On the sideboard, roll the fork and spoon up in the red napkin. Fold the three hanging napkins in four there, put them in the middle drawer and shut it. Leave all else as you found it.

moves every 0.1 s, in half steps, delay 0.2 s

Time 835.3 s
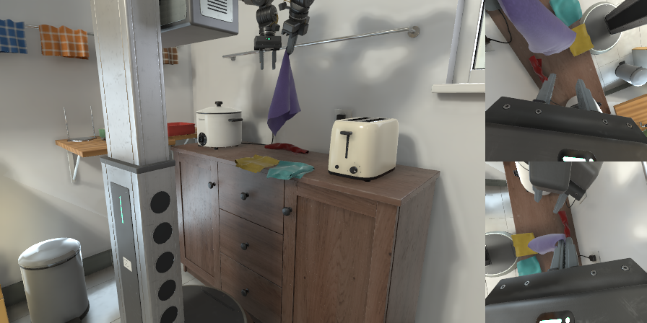C513 R548457556491578561565457563002e595407470 L527472573502599486401500489040e467388596

hold
hold
hold
hold
hold
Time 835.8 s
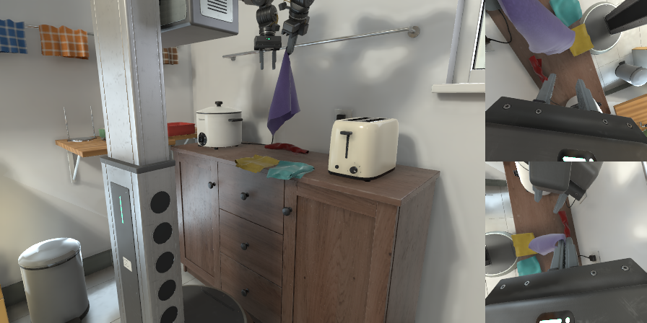C513 R548457556491578561565457563002e595407470 L527472573502599486401500489040e467388596

hold
hold
hold
hold
hold
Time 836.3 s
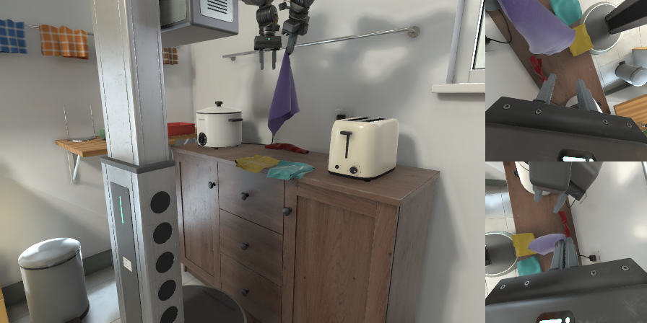C513 R548457556491578561565457563002e595407470 L527472573502599486401500489040e467388596

hold
hold
hold
hold
hold
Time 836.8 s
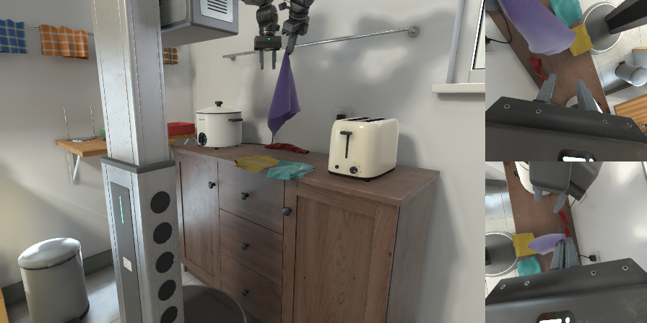C513 R548457556491578561565457563002e595407470 L527472573502599486401500489040e467388596

hold
L497502501
R502500497494502498500 L484508502492492497500
R508500496486506496500e490466522 L471512505487482494500
R507498497483506496500e490460522 L464516507483478493500
R507498497482506495500 L461516508481478492500
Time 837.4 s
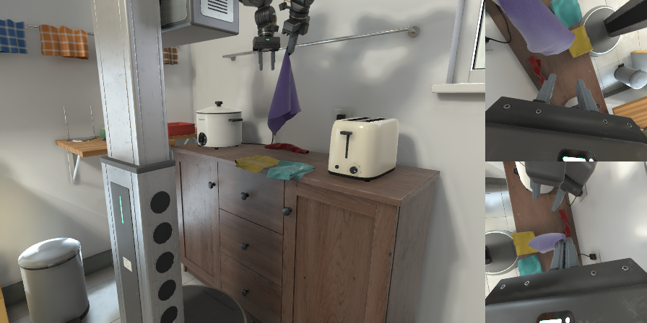C513 R548457555493580559565459564002e595406471 L526473573504599483401501485040e466390598

R508500496483504493500e487460523 L465518506481478492500
R512500493484506495500e487460520 L468518501483478493500
R513500492484506495500e484458521 L473516497483480493500
R511500491484506495500e484462521 L473516497483480493500
R508500491483504496500e485468519 L474518500483478493500
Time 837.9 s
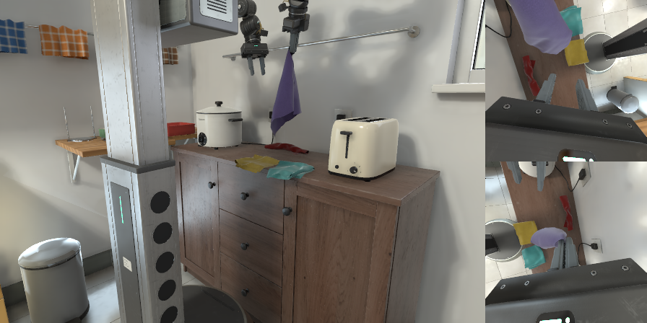C513 R551457554499589547567466566002e592395477 L516478575515594470406504465040e449399612

R509498494483504496500e482466519 L474520500483478493500
R508498496484506495500e480466523 L476520496484478492500
R511498495484506495500e477466523 L478520493483478493500
R510500492484504492500e473460526 L481518492483480493500
R510500492482504491500e470456528 L485518490484480492500
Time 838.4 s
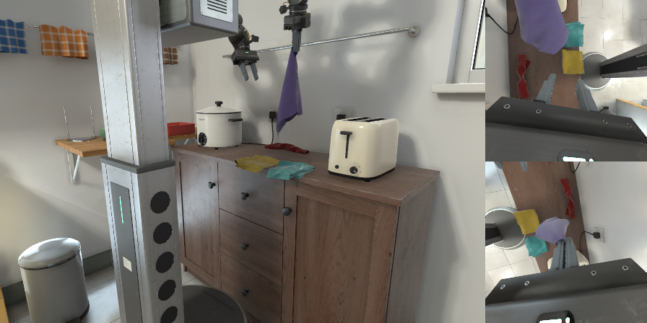C513 R554457553506595531569473567002e586384483 L509483574530586459417502444040e430413620

R509500494482504491500e463452531 L486520488486478486500
R509500494481502490500e460454531 L484522487488476482500
R508498496482502488500e457456532 L484520487490476482500
R506498494482504488500e456458533 L487520487492478480500
R509500494483504489500e455462532 L490520486492476480500
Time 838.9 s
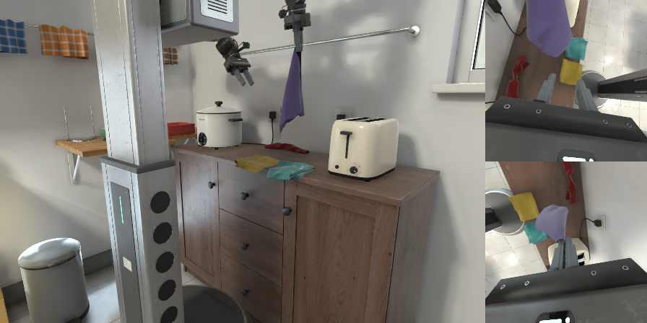C513 R557457551516598515569478569002e576372491 L505489571548576457430504428040e414426622

R510500492483502489500e453466531 L491522485492476480500
R510502492482502491500e452470533 L492522483490476482500
R509500494481504490500e448472535 L492522483490478482500
R509500494482504488500e448476535 L492522483492478480500
R509500494483504489500e454488534 L492522483492476480500
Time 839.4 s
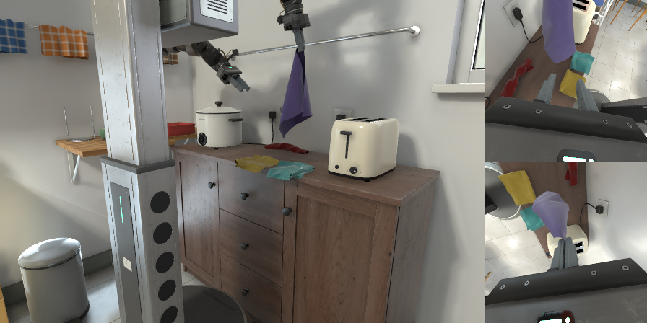C513 R559458549524597500569483570002e566365498 L503494567568564463447508416040e402437620

R509500494483502489500 L493522481492476480500
R509502494483502489500 L497522479492476480500
R509502494481504490500e454500537 L500524478492476480500
R510502492481504490500e445496536 L501524477492476480500
R509500494482502488500e449502533 L499524476492476480500
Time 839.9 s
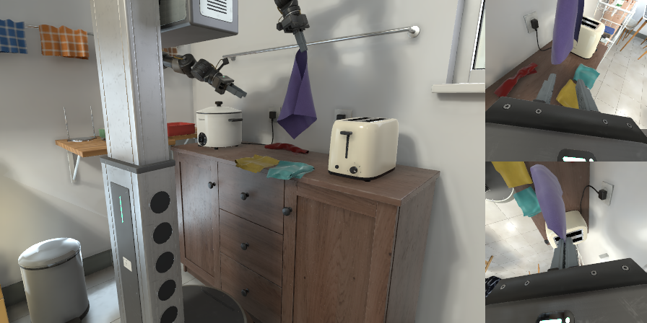C513 R561458548534593484570487571002e555362507 L502500562584548476468508406040e389454612

R508500496483502489500e459512533 L500524474492476480500
R509502494483504489500 L503524473492476480500
R510502492482504488500 L507526471492476480500
R509502494481502490500 L510526471492476480500e499574422
R508502496482502491500 L509524472492478480500e505566424
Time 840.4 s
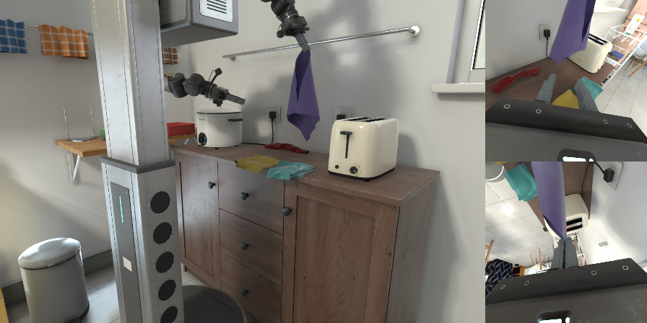C513 R563458546542585467571492570002e543364517 L502507556595531492490504401040e383474597

R505502496490502493500 L505514482496486488500e504540450
R501500498 L501504491499494494500e503516478
hold
hold
hold
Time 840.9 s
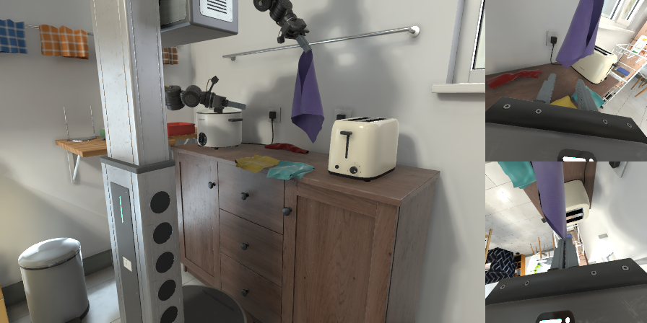C513 R565458545546578459571495570002e535369523 L503511552598521504504500400040e383486582

hold
hold
R501500498
L501500498
hold
